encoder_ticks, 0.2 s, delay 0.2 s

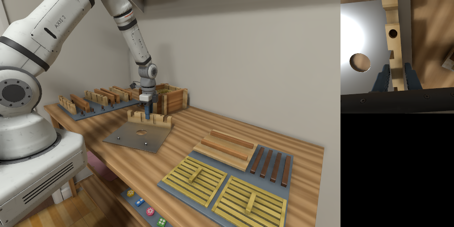R joints 16 38 112 0 29 71, 533 -138 58, 0 0 -100, 100 4 0, 28. Torso joints 546. Base. Camera -182 -508 413, 87 31 -39, 35 -94 2
2233,2485,3325,2047,2382,2860,28,546,0,0,2048

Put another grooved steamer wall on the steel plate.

2193,2405,3312,2063,2479,2893,28,546,0,0,2048
